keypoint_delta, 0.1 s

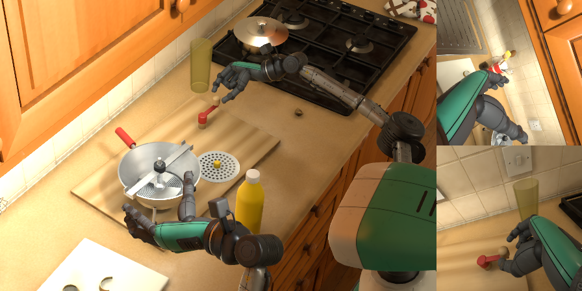R 64 1220 1553, -65 65 -40, -52 1 86, 21, tips 15 22 124, 15 72 125, 6 44 74, -10 40 66, -22 39 59. L -59 892 854, -34 5 94, 85 -41 33, 96, tips 15 12 123, 21 -106 124, 4 -106 125, -13 -107 122, -28 -104 102. Base. Camera 1307, 3 67 74, 100 -5 0

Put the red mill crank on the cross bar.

R494509496501500496497500504t500499500i500500500m500500500r500500500l500500499 L500500500 B500500500
